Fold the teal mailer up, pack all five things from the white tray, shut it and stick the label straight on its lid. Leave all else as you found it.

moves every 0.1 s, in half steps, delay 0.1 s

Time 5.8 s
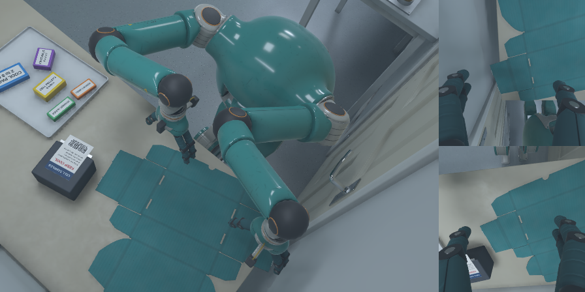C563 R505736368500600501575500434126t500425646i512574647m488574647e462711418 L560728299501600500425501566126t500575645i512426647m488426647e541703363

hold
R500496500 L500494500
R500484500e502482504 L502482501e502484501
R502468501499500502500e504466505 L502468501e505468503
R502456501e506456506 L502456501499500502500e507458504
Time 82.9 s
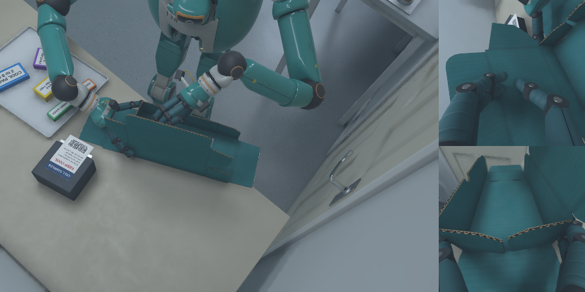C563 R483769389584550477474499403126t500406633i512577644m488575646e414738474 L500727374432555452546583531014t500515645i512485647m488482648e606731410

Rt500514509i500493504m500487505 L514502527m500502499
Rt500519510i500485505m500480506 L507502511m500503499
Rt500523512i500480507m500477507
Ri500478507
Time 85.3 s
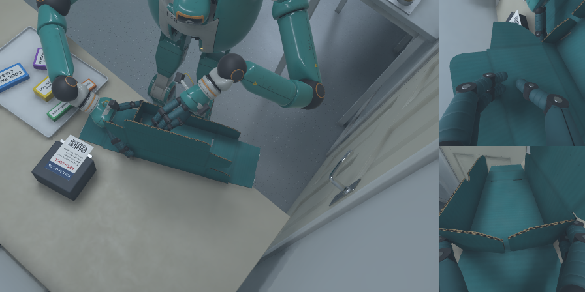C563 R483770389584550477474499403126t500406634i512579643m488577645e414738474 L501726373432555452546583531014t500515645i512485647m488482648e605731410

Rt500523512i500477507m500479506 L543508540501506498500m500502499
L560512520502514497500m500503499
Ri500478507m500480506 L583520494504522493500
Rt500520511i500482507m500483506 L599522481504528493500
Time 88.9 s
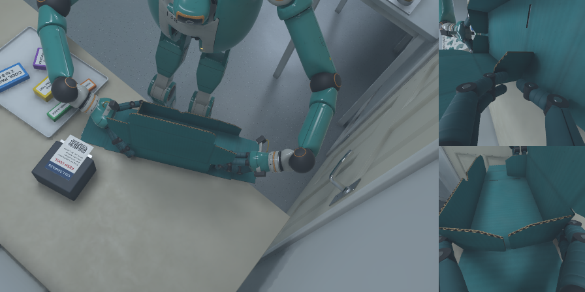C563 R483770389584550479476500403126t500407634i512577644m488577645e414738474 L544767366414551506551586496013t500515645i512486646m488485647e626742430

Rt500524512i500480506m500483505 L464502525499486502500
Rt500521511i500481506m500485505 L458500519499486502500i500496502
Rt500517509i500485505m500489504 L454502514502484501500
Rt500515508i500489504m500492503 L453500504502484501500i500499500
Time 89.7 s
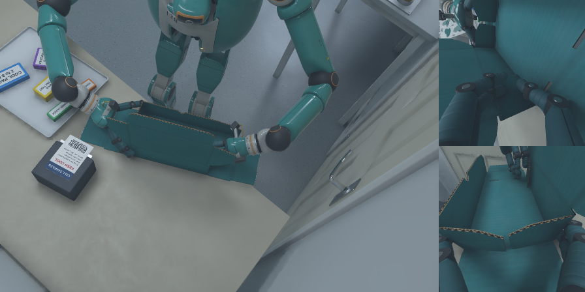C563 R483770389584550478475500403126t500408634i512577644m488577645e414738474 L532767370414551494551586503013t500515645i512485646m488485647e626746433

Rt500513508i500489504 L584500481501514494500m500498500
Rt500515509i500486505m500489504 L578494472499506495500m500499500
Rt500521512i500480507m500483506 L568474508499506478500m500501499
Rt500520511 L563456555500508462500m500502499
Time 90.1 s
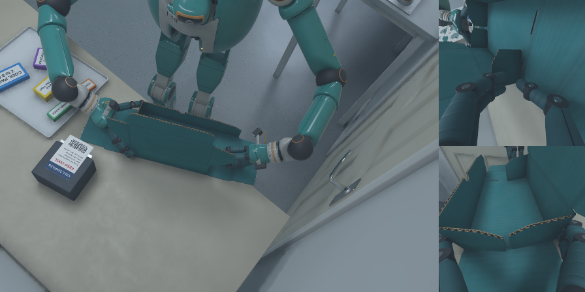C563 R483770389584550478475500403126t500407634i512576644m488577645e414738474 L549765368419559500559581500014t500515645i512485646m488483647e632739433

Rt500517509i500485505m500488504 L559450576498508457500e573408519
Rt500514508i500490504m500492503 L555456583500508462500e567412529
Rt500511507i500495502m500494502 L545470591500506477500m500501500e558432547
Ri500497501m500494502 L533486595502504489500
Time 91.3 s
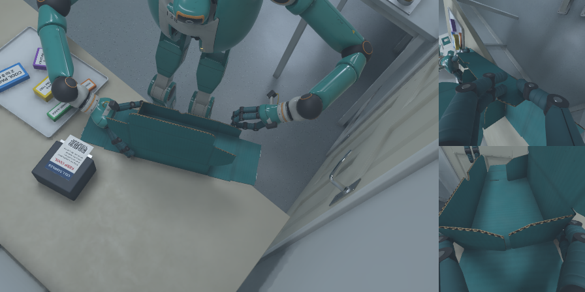C563 R483770389584550479475500403126t500408634i512578644m488577645e414738474 L558766401426567507567574494013t500515645i512485646m488485646e649731453

Rt500518509i500483505m500485505
Rt500523511i500479506m500481506
Ri500478507m500480506 L501500498
Rt500519510i500483506m500484505
Rt500515509i500486506m500488505
Rt500514508i500488505m500489504
Rt500513508i500489505m500490504 L500500500
Rt500516509i500485505m500488504
Rt500520510i500481506m500485505 L512502496499500502500
Ri500480506 L527504491499502502500
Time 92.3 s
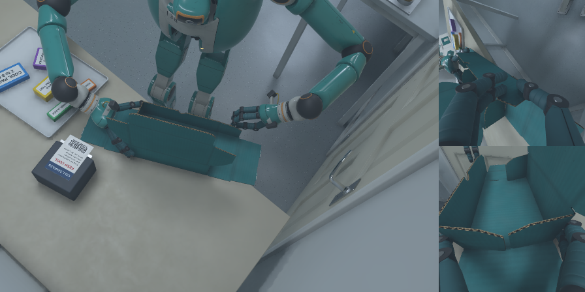C563 R483770389584550478475500403126t500407634i512577644m488577645e414738474 L559766400426567507567574493013t500515645i512485646m488485646e649731454

Rt500519510i500481506m500486505 L523506481500504500500
Rt500515508i500486505m500490504 L504502470500508500500
R500508500t500513508i500489504m500491503 L490500463500510500500
Ri500491503 L482500464501510498500
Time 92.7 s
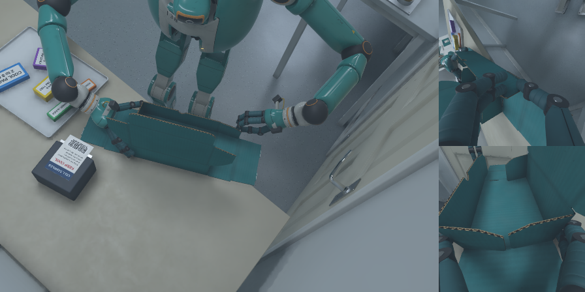C563 R483770389584550478475500403126t500408634i512577644m488577645e414738474 L562767396426567510566574490013t500515645i512485646m488486646e647732449

Rt500512507i500492503m500491503 L479500466501510498500
Rt500515508i500489504m500490504 L475502468500510500500
Rt500521511i500482506m500483506 L468502471500510500500
Rt500523511i500479507m500481506 L462500474500512500500m500498501
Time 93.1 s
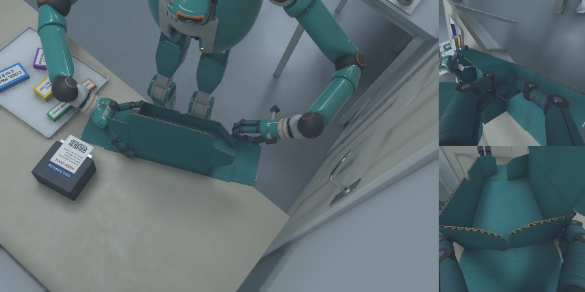C563 R483770389584550478475500403126t500408635i512578644m488577645e414738474 L557767389428567517565574485012t500515645i512485646m488486646e640734439

Rt500523511i500478507 L459500479500512500500
Rt500520510i500481506m500485505 L456500485500512500500
Rt500515508i500486505m500489504 L454500491500514500500m500498501
Rt500512507i500490504m500492503 L451500496500516500500
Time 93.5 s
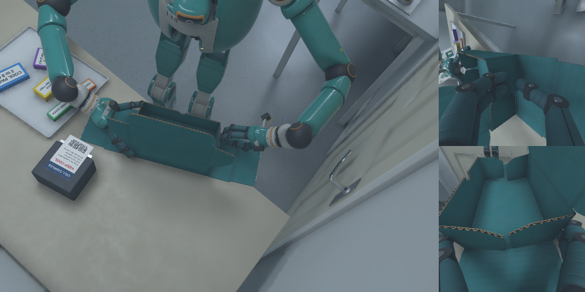C563 R483770389584550478475500403126t500408635i512577644m488577645e414738474 L548767385429567524563574479011t500515645i512485646m488488646e631736430

Rt500511506i500493503m500493503 L449500504500516500500m500494502
Ri500494503m500491504 L448502513500516500500
Rt500517509i500486505m500486505 L457500521500512500500i500496502m500499500
Rt500523512i500478507m500480507 L466500529500508500500i500496502
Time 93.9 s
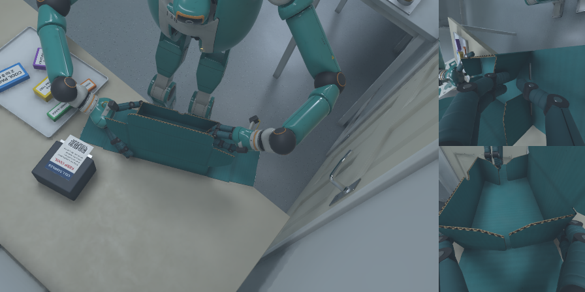C563 R482770389584550478475500403126t500408635i512579643m488578645e414738474 L537767386433567532560575471012t500515645i512488645m488484647e623738425

Rt500523511i500477507 L497500512500494500500i500496502
Rm500480506 L539502482500474500500
Rt500522511i500478507 L569502474500472500500i500497501m500501500
Rt500516509i500483506m500488505 L581502491500484500500
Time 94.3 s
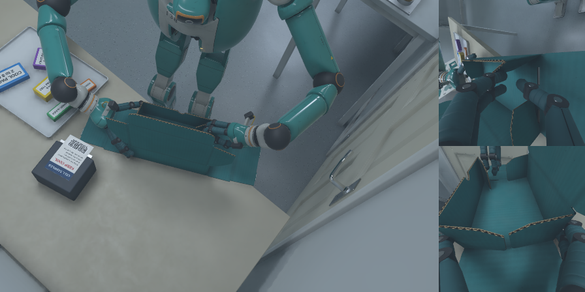C563 R483770389584550479475500403126t500409635i512577644m488577645e414738474 L540767386430567525563574477014t500515645i512484647m488484647e630737430

Rt500513508i500488505m500490504 L580504504500480500500i500500499e564478553
Rt500512507i500492504m500493503 L573508507500464500500i500502499
Rt500510506i500495502m500494502 L566512507500454500500
Rt500515508i500489504m500489504 L564512506500448500500
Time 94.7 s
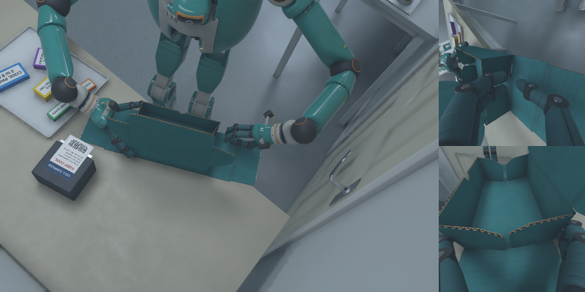C563 R483770389584550479475500403126t500408635i512578644m488578645e414738474 L557768387426567510566574492014t500515645i512484647m488485647e644733445

Ri500487505 L546510505500460500500
Rt500516509i500485506m500486505 L521504501500482500500
Rt500519509i500482506m500484505
Rt500520510i500480507m500483506
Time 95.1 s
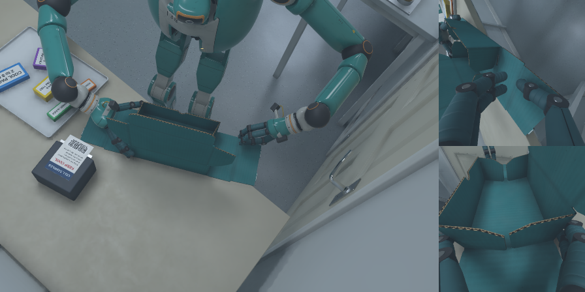C563 R483770389584550479475500403126t500408635i512578644m488578645e414738474 L565769387426567492567574507013t500515645i512485647m488485647e649731454

Rt500519510
Rt500521511i500479507m500482506
Rt500522511i500477507m500481506 L500502500
Rt500520510i500478506m500483505 L499502502
Rt500519509i500479506m500484505 L499502502
Rt500517509i500481506m500486505
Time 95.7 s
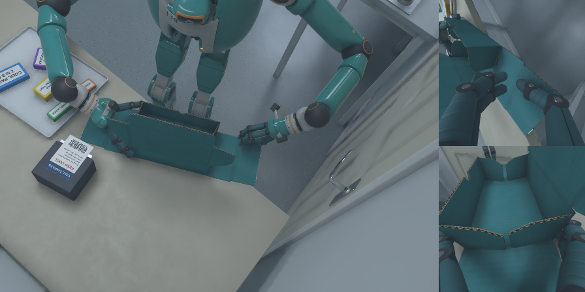C563 R483770389584550478475500403126t500408635i512576644m488576645e414738474 L565769387426567492567574507013t500515645i512485647m488485647e649731454

Rt500514508i500488505m500491504
Rt500513508i500491504m500493503
Rt500512507i500493503m500492503 L507502504500494500500t500505500i500496500m500495500
R502508501t500514508i500490504m500490504 L537508520499476502500t500514500i500487500m500487500
R502510501t500516509i500486505m500488504 L566514538499458502500t500520500i500481500m500481500
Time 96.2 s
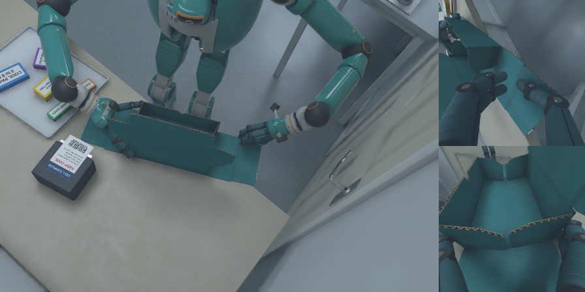C563 R483770389584550478475500403126t500408635i512578644m488577645e414738474 L566770388427567489566574510017t500517645i512484647m488483647e652731460

R502510501i500485505 L578516545499450502500t500516500
R503512499t500516509i500484506 L573522542501450503500t500513501
Rm500487505 L556534532500458504500t500504500
Rt500517509i500483506m500487505 L539548521498468503500
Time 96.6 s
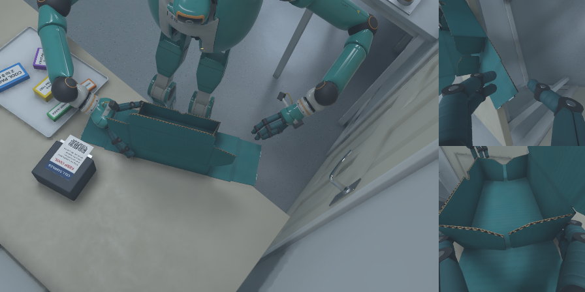C563 R483770389584550478475500403126t500408635i512577644m488577645e414738474 L582774397434566463557576532052t500535646i512467647m488467647e657729485

Ri500482506 L522564511498478503500
L508570502498486503500
Rt500516508m500488504 L499562497497490501500
L495548492499492502500
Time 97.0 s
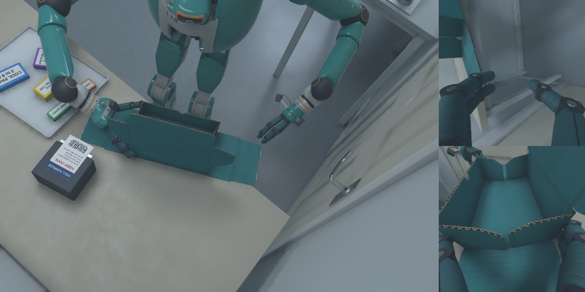C563 R483770389584550478475500403126t500408635i512577644m488577645e414738474 L586787399439563452549578539053t500536646i512466647m488466647e652736493

L487528483499494502500
Rt500520510i500478506m500484505 L477512472
Rt500522511i500476506m500483505 L471504466
Ri500476507 L470494468
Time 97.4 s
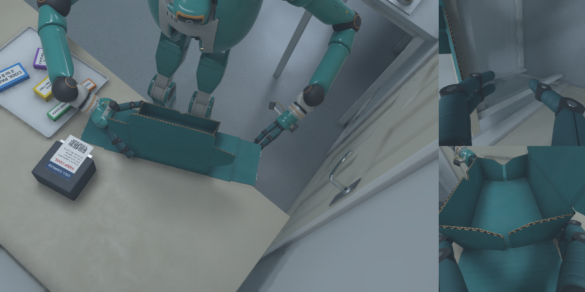C563 R483770389584550478475500403126t500408634i512576644m488576645e414739474 L582793394440562449548578540053t500536646i512466647m488466647e649742488

Rt500518510i500481506m500486505 L478470479501504498500
Rt500516509i500485505m500488504 L486448492500508500500
Rt500515509i500487505m500490504 L489440498500508500500m500500499
Rt500514508i500489504 L489442498501510498500
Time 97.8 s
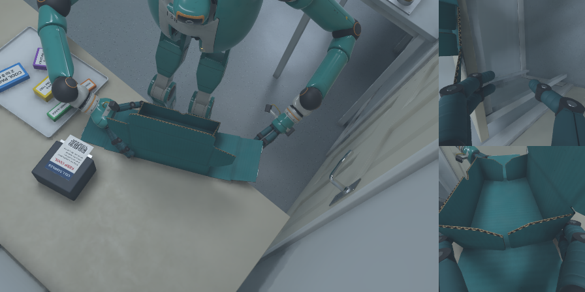C563 R483770389584550478474500403126t500407634i512576644m488576645e414739474 L578785391438562452549578538053t500536646i512466647m488466647e651739483

Ri500491504m500491503 L485440491502514497500
Rt500513507i500492503m500492503 L478440482503520495500m500499500
Rt500512507i500493503 L471442478504528493500
Rt500518510i500485506m500487505 L466446475504532493500i500498500
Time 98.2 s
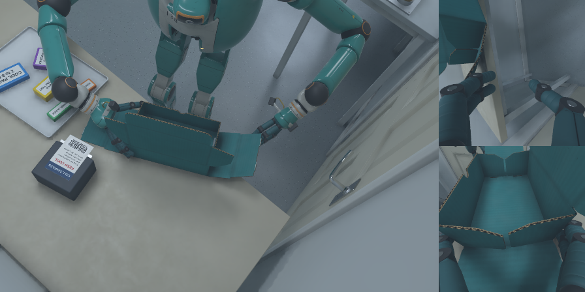C563 R483770389584550477474500403126t500408635i512578644m488577645e414739474 L574772389435565461556576533052t500536646i512467647m488466646e654731471

Rt500523511i500478507m500481506 L463452473504534493500
Ri500476507 L463458473505536491500
Rt500521510i500477507m500482506 L462464474504538490500i500497500
Rt500519510i500479507m500483506 L462470474502540492500
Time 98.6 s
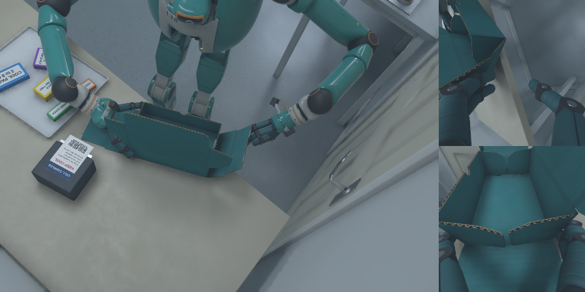C563 R483770389584550477474499403126t500409636i512577644m488576645e414739474 L566762383431570481567571518052t500536646i512467647m488466646e651725451

Rt500513507i500486505m500490504 L461480476501538494500
Rt500511506i500492503m500493503 L460486478500536496500
Rt500509505i500496502m500494502 L458490477500536496500
Rt500508505i500499501m500495502 L461494479499532495500
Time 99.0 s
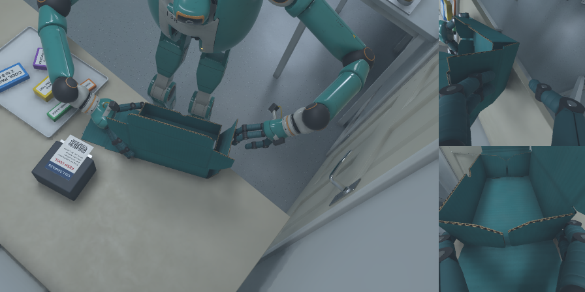C563 R483771389584550478474500403126t500409635i512577644m488577645e414739474 L558758379432573502573568498053t500536646i512466646m488466646e641726435

Rt500511506i500492503m500490504 L477496488499520497500
Rt500516508i500486505m500485505 Li500497500
Rt500517509i500484506
Rt500516508m500485505
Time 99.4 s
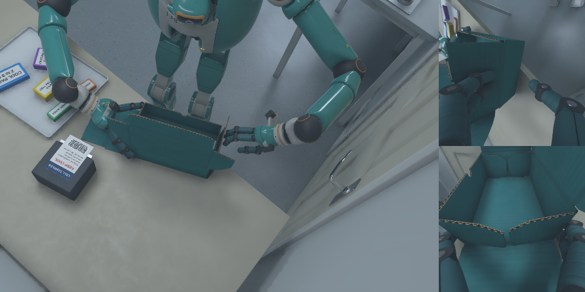C563 R483771389584550478475500403126t500410636i512578643m488577645e414739474 L554757377434574510573567489053t500536646i512466646m488466646e637726430

Rt500518509i500483506m500483506 L498500496500500500500
Ri500483506 L486500489500508500500
Rt500517509m500484506 L474502482500514500500i500498501
Rt500516508m500485505 L468506483500514500500
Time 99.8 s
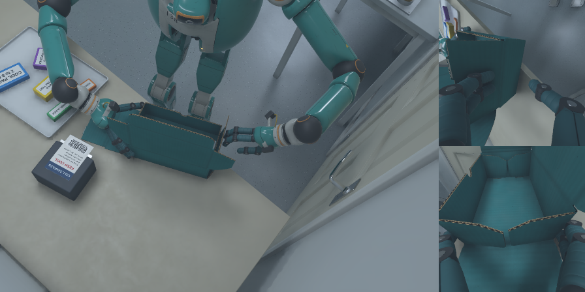C563 R483771389584550478475500403126t500410636i512577644m488577645e415739474 L552757375434574513573567486053t500536646i512465646m488466646e633727426

Rt500514508 L469508490500510500500
Rt500513507i500485505m500487504 L471512498
Rt500512506i500487504m500488504 L469516505
Rt500512506i500490504m500490504 L473520507i500495501
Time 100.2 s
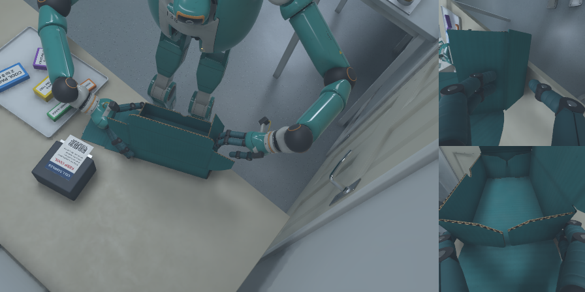C563 R483771389584550478474500403126t500409636i512577644m488576645e414739474 L546758374435574517571568482051t500536646i512468646m488467646e628729422

Rt500510506i500493503m500493503 L477522507499500497500i500495501
Rt500509505i500497501m500495502 L481524505
Rt500510506i500494502m500491503 L486524503i500495501
Rt500515508i500488505m500487505 L493518503i500499500
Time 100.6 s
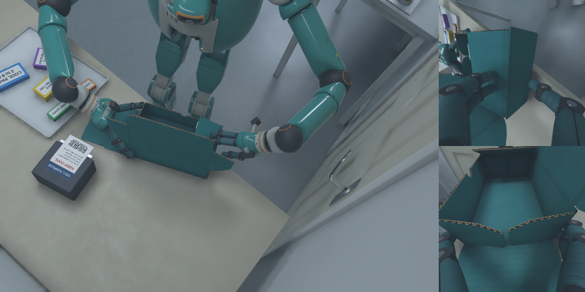C563 R483771389584550478474500403126t500409636i512579643m488578645e414739474 L542762375435574517572567481054t500536646i512463647m488465646e626731422

Rt500518509i500484506m500484506 Li500502500m500501501
Rt500520509i500481506m500481506 Li500503500
Rt500519509i500481506m500482506 Li500504500m500502501
Rt500517509i500483506m500484506 L496508502500500496500t500495500i500501499m500500501
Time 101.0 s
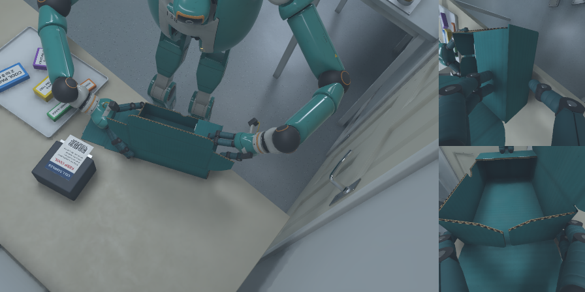C563 R483771389584550478475500403126t500410636i512577644m488577645e414739474 L541763375435574517571567481055t500535646i512463647m488464646e626731422

Rt500514507i500486505m500488504 L484510504498500485500i500500499
Rt500511506i500491504m500491503 L475512506493502470500t500495500m500500499
Rt500509505i500495502m500494502 L478518505490502459500t500495500m500501500
Rt500508504i500498501m500495502 L486524503487500452500t500495500m500501500
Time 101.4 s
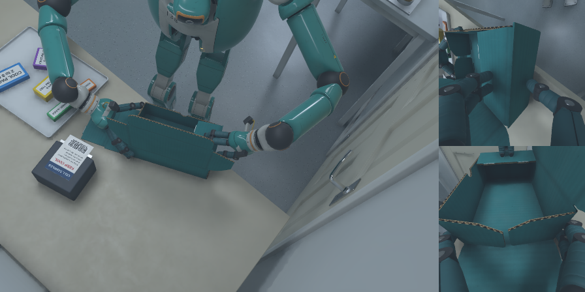C563 R483771389584550478475500403126t500409636i512578644m488577645e414739474 L538764375446583514580556478051t500531646i512462646m488462646e621728417

Rt500512507i500491504m500489505 L491524504486500449500t500498500i500500501m500500501
Rt500518509i500484506m500483506 L493524503486500449500t500495499i500505500m500506500
Rt500522511i500479507m500479507 L493524503486498449500
Rt500521510 L496522502488498451500i500507500m500507499
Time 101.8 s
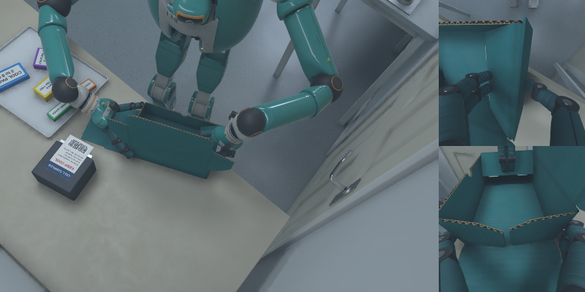C563 R483771389584550478475500403126t500410636i512578643m488577645e414739474 L537769376480598505594521474047t500527645i512463646m488463647e611723409

Rt500519509i500481506m500482506 L497516501490500459500t500495499i500505500m500506499
Rt500517508i500483506m500484505 L497512501491500469500t500494499i500505500
Rt500516508i500484506m500485505 L500508500494500482500t500493499i500505500m500505500
Rt500513507i500486505m500489504 L503504499t500492498i500505499m500505500
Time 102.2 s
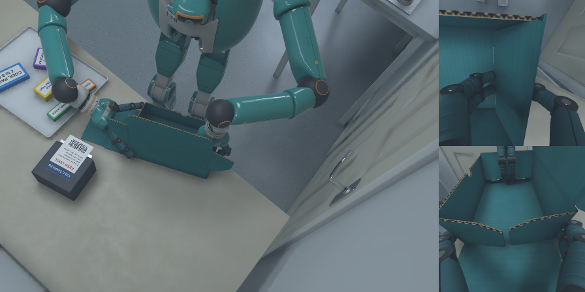C563 R483771389584550478475500403126t500409636i512577644m488577645e414739474 L537771376507600498596492474039t500525645i512468646m488469646e601721405

Rt500510506i500492503m500492503 L504502500502500501500t500491498i500506499m500505500
Rt500514508i500486505m500487505 L505500499502500504500t500490498i500507499m500506499
Rt500515508i500485506 L504500498503500507500t500490498i500507499m500507499
L505500499502500508500t500490498i500507499m500508499
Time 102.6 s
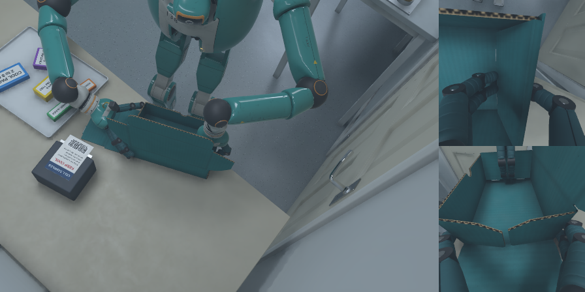C563 R483771389584550478475500403126t500409636i512577644m488577645e414739474 L538771376507600498596493474031t500520644i512472646m488472646e603721405

Rt500513507i500486505m500488504 L505498499502500513500t500489497i500508499m500508499
Rt500512506i500488504m500490503 L505498499503500514500t500489496i500508498m500508498
Rt500511506i500491504m500492503 L507498497503500514500t500488496i500509498m500509498
Rt500510506i500493503 L504500498503500514500t500488496i500508498m500509498
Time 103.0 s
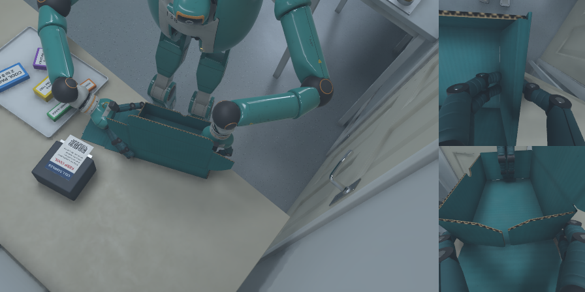C563 R483771389584550478475500403126t500408635i512577644m488576645e414739474 L539771375498600501596502474020t500515644i512478645m488478645e608722407

Rt500515508i500487505m500489504 L503500499503500511500t500488496i500508498
Rt500517509i500483506m500487505 L501498498502500508500t500488495i500507498m500507498
Rt500515508 L498498499501500505500t500487495i500507498m500507498
Lt500487495i500507498m500508498
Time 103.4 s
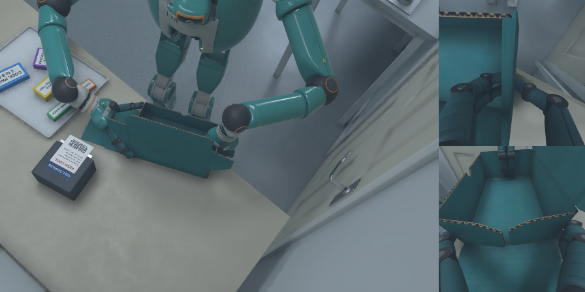C563 R483771389584550478475500403126t500409636i512578644m488577645e414739474 L540771375491600502596510474009t500510643i512484644m488484644e611722409

Rt500513507i500485505m500489504 L495500501t500487494i500507498
Ri500486505 Lt500486494i500507498m500507498
Rt500509505i500491504m500493503 Lt500485493i500507498m500508497
Rt500503502i500498501m500498501 Lt500484493i500508498
Rt500499500i500501500m500501500 Lt500483492i500509497m500509497
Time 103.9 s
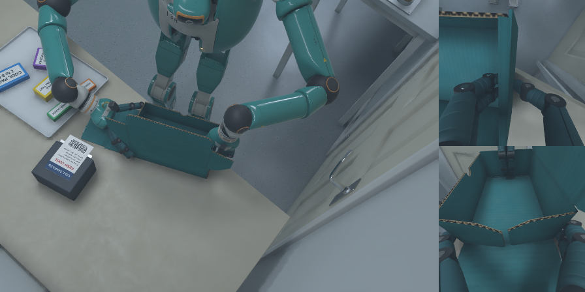C563 R483771389584550478474500403126t500408635i512578644m488577645e414739474 L540771375490600502596510474004t500508643i512487644m488487644e611722409

Rt500498499i500502499m500502499 Lt500482491i500510496m500510496
Rt500498499i500502499m500502499 Lt500482491i500511496m500511496
Rt500500499m500501499 Lm500512496
hold
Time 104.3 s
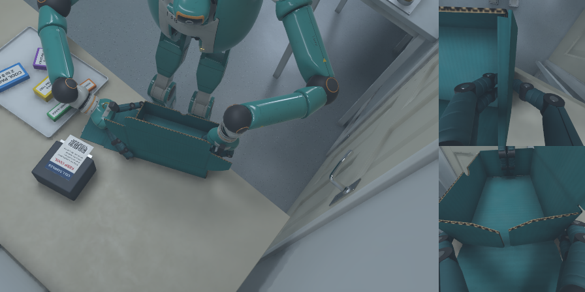C563 R483772389584550478475500403126t500404633i512582642m488580644e414739474 L540771375490599502596510474004t500507643i512487644m488486644e611722409

Ri500497500
Ri500497501
Rt500502501i500496501
Rt500504502i500502499m500497501
R502498501t500507504i500500501m500494502
R503494499t500509506i500496502m500491504
R504494498t500513508i500488505m500486505
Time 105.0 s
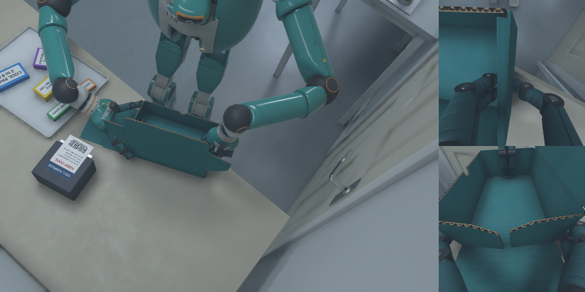C563 R483771389584550478475500403126t500407633i512584640m488579644e414739474 L540771375490599502596510474004t500507643i512486645m488486645e611722409

R507496497500498500500t500517509i500484506m500483506
R510498499t500515508i500488505m500485505
R513498498500498500500t500513507i500495503m500487505
R513498498t500510506i500497502m500490504
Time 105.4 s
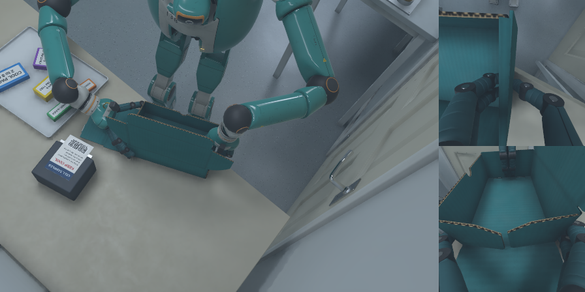C563 R483771389584550479476500403126t500408634i512578642m488577644e415738473 L540771375490600502596510474004t500508644i512487644m488487645e611722409

R513498498498496499500t500508505i500498502
Ri500496502m500490504
Rt500507504i500496502m500491504
Rt500505503i500496501m500492503
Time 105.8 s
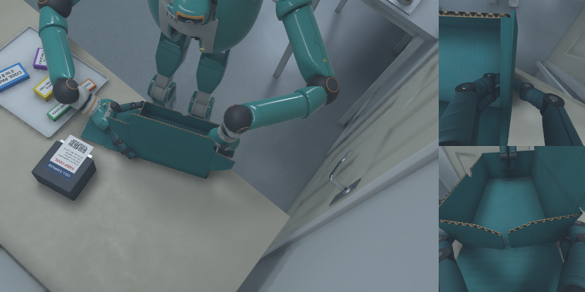C563 R484770389584550480476500403126t500408634i512581642m488578644e415738473 L541771375491600502596510474004t500508644i512487644m488487645e611722409

Rt500504503i500498501m500493503
Rt500506504i500496502m500490504
Rt500514508i500490505m500484506
Rt500522510i500484506m500479506
Rt500522511i500484506m500480506
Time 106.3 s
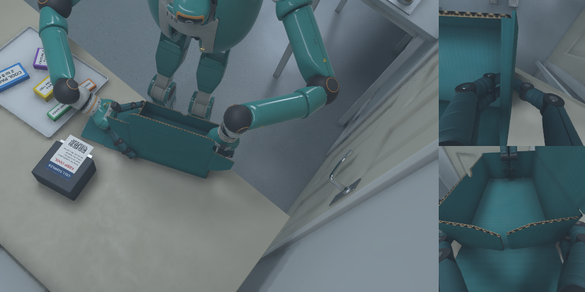C563 R484770389584550480477500403126t500407634i512578643m488576645e415738473 L540771375491600502596510474004t500508644i512487644m488487645e611722409

Rt500523511m500480506
Rm500480506
Rt500520510i500489504m500483505
R509502501t500516509i500492504m500486505
R509504501t500513507i500495502m500489504
R510504499t500511507i500497502m500491504
R510504499t500518509i500489504m500484505
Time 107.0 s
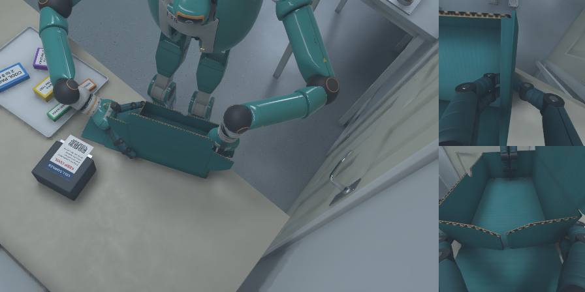C563 R484771389584550480477500403126t500407634i512579642m488576645e416739473 L540771375491600502596510474004t500508644i512487644m488487645e611722409

Rt500522511i500485506m500480506
Rt500523511i500484506m500479506
hold
Ri500486505
R509500501500500500500t500516509i500492504m500487505
R509498501500502500500t500512507i500496502m500490504
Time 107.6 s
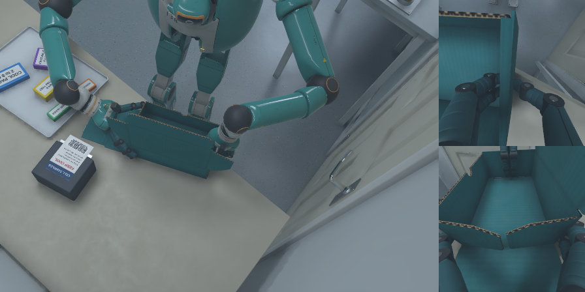C563 R484771389584550480477500403126t500407634i512578643m488575645e416739473 L541771375491600502596510474004t500508644i512488644m488487645e611722409

R509498501500504500500t500510505i500498501m500492503
R508498498500506500500t500512507i500495503m500489504
R508498498500506500500t500521511i500487505m500482506
R508498498500506500500t500524512i500485506m500481506
